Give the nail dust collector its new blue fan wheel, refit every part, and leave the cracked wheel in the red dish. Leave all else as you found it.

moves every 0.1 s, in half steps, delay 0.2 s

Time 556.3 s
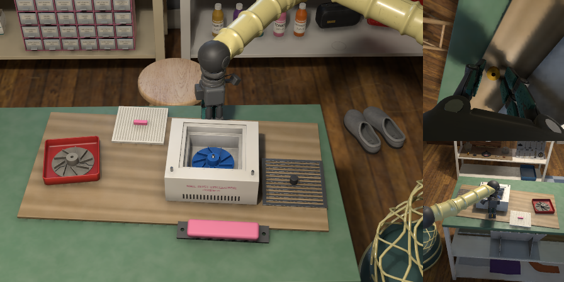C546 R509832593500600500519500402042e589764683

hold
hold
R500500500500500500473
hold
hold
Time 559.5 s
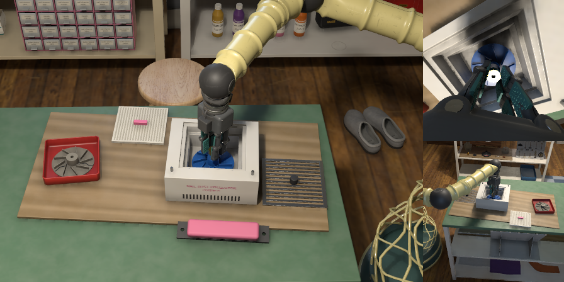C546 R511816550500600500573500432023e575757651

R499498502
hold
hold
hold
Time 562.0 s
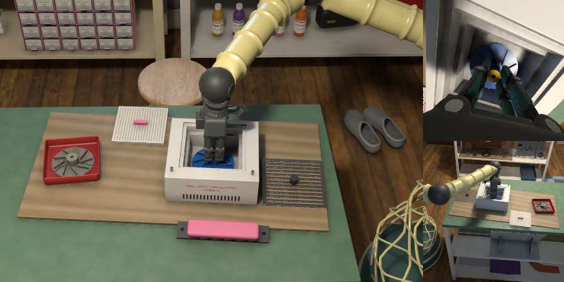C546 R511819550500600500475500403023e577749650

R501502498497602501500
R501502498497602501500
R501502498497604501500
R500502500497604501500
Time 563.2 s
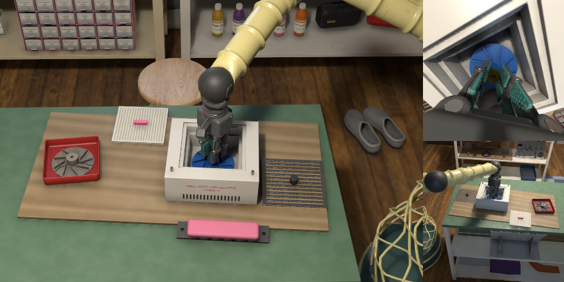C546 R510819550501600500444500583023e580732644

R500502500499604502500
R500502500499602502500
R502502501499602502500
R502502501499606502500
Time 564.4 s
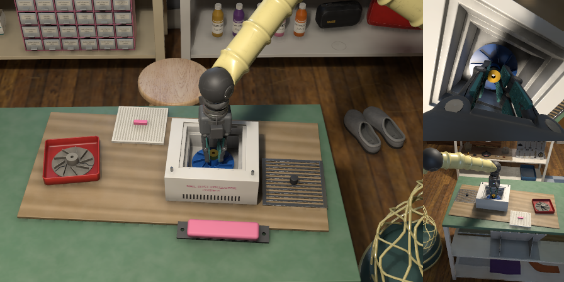C546 R510819550500600500600500508023e588713629

hold
hold
hold
R501498498500490500500
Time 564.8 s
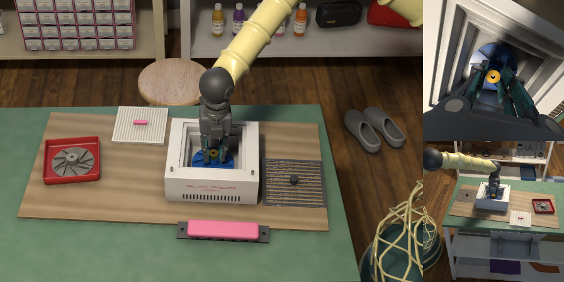C546 R511820550500600500600500509038e588713629

R500498500500450500500
R499500497500408500500
R498500499503394499500
R501500498503392499500
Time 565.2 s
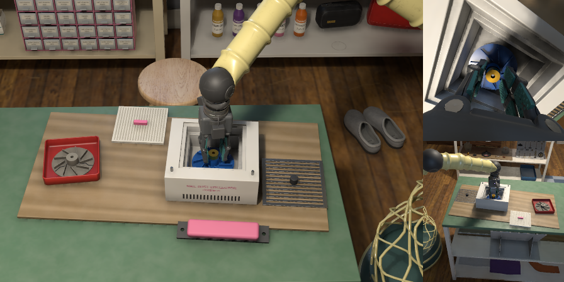C546 R511819550500600500589500545038e586717633

R500498500500394500500
R501500503500396500500
R499502502503398499500
R501500498503398499500
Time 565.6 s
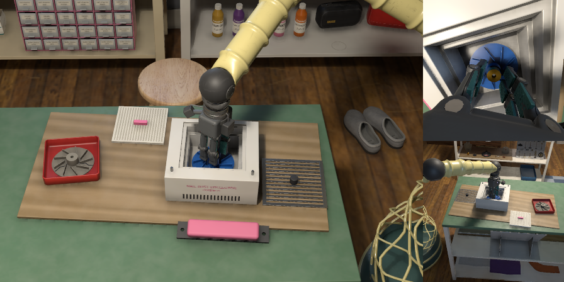C546 R511819550500600500528500596038e583725640

R501500498501398498500
R500500500500396500500
R500500500500396500500
R501500498503398499500
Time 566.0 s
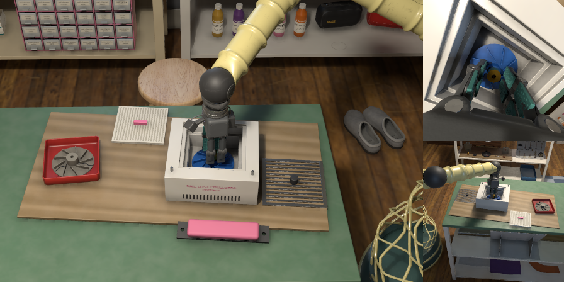C546 R511819550500600500460500592038e580733644

R500500500503398499500
R500500500501396498500
R500500500501396498500
R500500500502396501500
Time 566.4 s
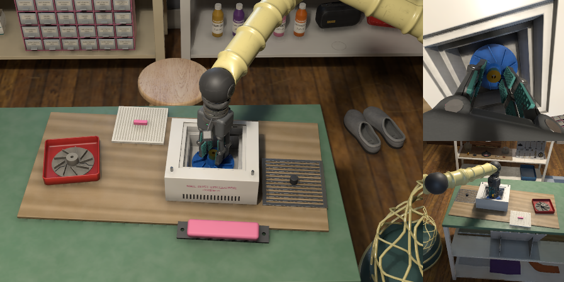C546 R511819550500600500407500536038e579739647

R501500498502398501500
R501500498503398499500
R500500500503396499500
R500500500501398498500
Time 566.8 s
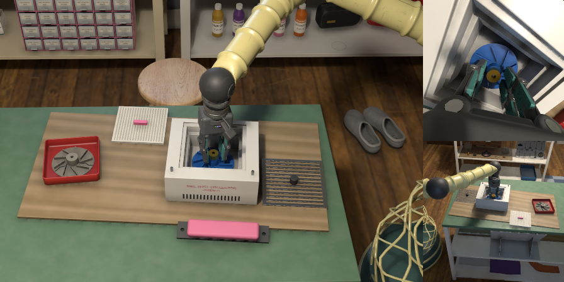C546 R511819550500600500414500449038e577745648

R500498500501398498500
R500500500502400501500
R500500500502410501500e494534508
R501500498501446498500
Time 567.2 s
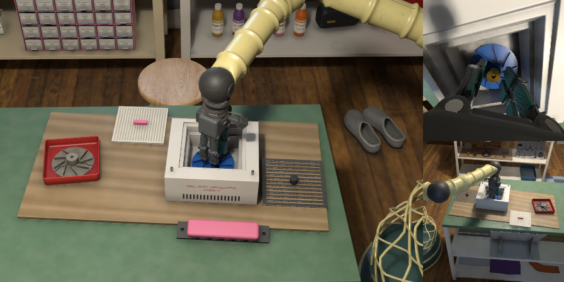C546 R511819550500600500466500406038e577749650

R500502500
hold
R503498499499500502477
R500500500
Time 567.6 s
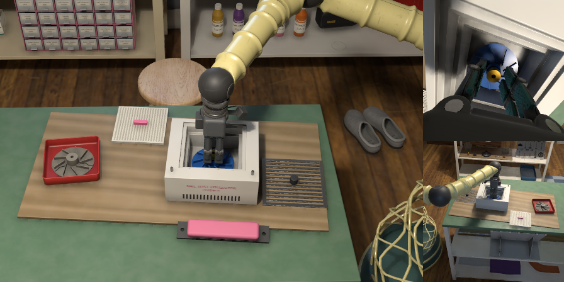C546 R510819550500600500499500400038e576753650

R500500500500502500500
hold
R501500498500510500500e502490496
R501500498500548500500e506462490
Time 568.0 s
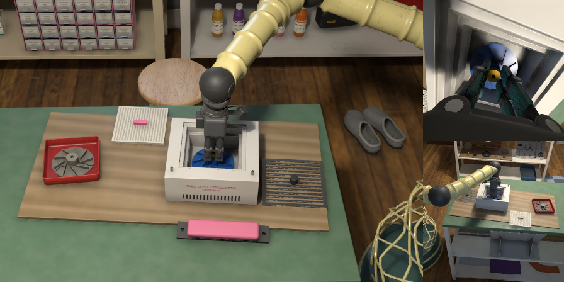C546 R511819550500600500498500400023e576753651

R500500500500586500500
R500500500500602500490
R501500498497602501500
R501500498497602501500
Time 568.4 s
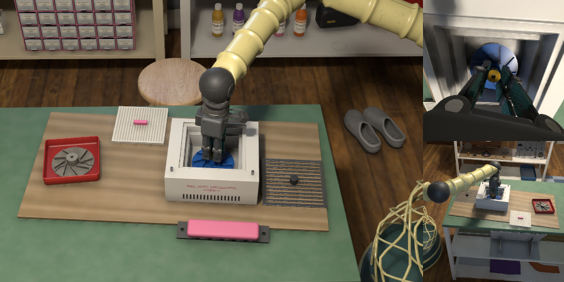C546 R511819550500600500446500416023e577746649

R500500500497604501500e508466490
R501500498499604502500
R500500500499604502500
R500500500499602502500
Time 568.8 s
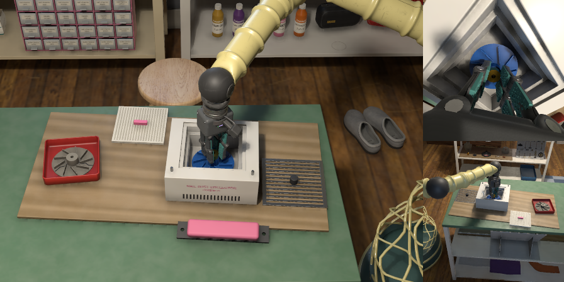C546 R511819550500600500404500470023e579739646

R500500500498604504500
R500500500498604504500
R500500500499602502500
R500500500499604502500
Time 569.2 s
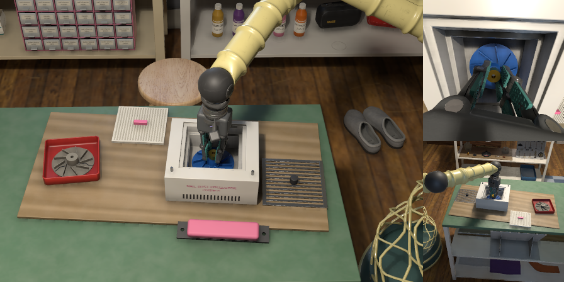C546 R511819550500600500417500556023e580733644

R500500500499604502500
R500500500499604502500
R500500500499602502500
R502500501499602502500
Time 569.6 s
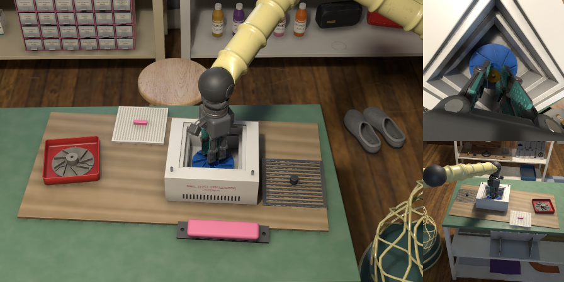C546 R511819550501600500483500598023e582726640

R502500501499606502500
R502500501499604502500e511470479
R502500501499596502500
R502500501499590502500
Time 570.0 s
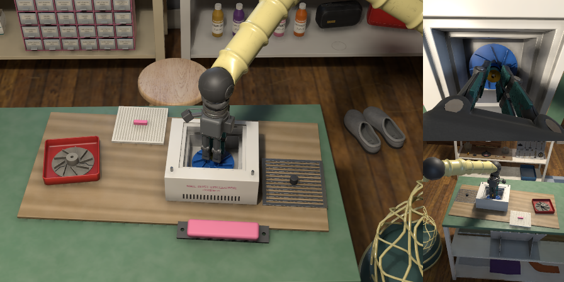C546 R510819550500600500558500581023e585719635

R502500501499594502500
R502500501499600502500
R502500501499570502500
hold
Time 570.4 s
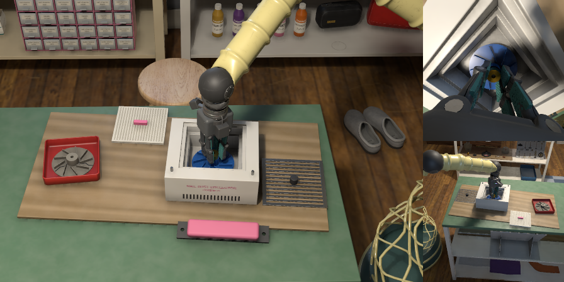C546 R510819550500600500595500530023e588712628

R502500501502504501500
hold
R502500501500498500515
hold
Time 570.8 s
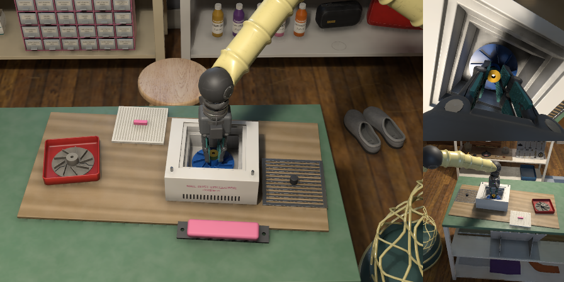C546 R510819550500600500600500508023e589711627

hold
hold
R499500497500496500500
R499500497500462500500
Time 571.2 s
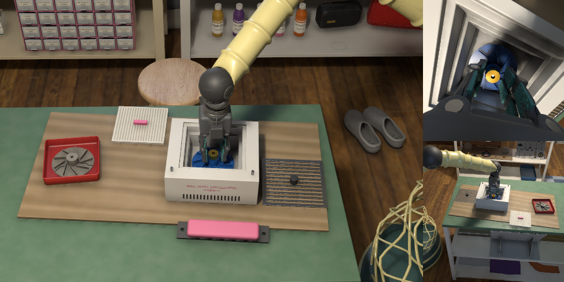C546 R511819550500600500600500509038e589711627

R500500500502420501500
R501500503502398501500
R502500501501392498500
R501500498501390498500
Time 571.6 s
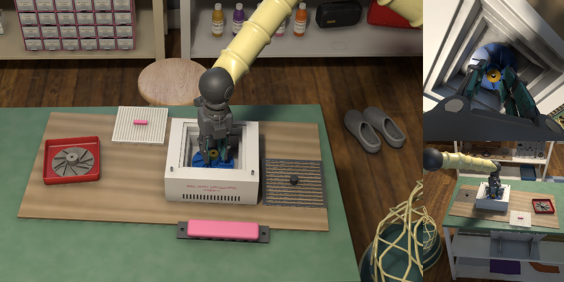C546 R511819550500600500582500557038e586716632

R498500499500392500500
R500500500502394501500
R500500500503396499500
R501500498501396498500
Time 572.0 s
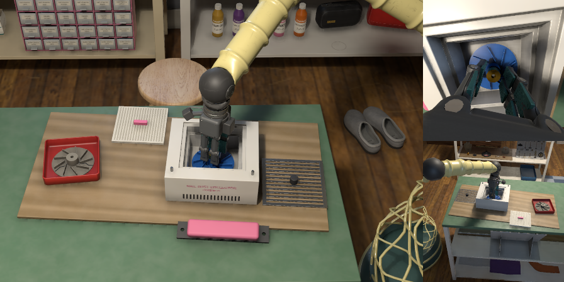C546 R510819550500600500523500597038e583725640

R501502498501398498500
R500500500502398501500
R500500500502398501500
R500500500501398498500
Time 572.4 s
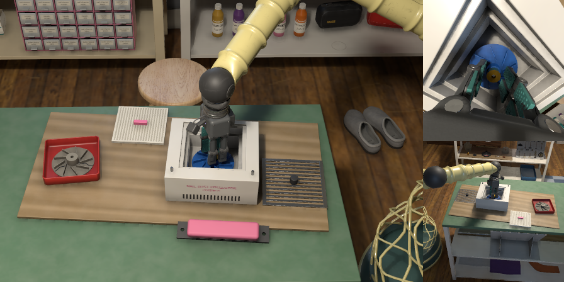C546 R511820550500600500446500584038e580732644

R500502500501396498500
R500500500503396499500
R503500499503396499500
R501498498501398498500
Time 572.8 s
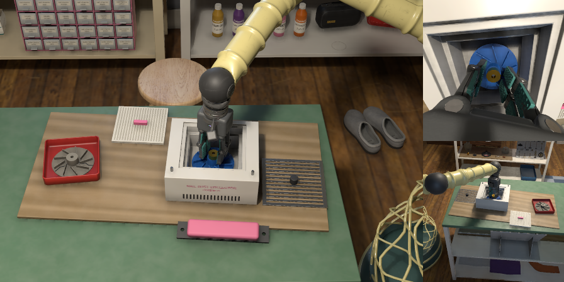C546 R511820550500600500401500510038e579739647

R500500500501398498500
R498500499502398501500
R501500498502398501500
R501500498503396499500
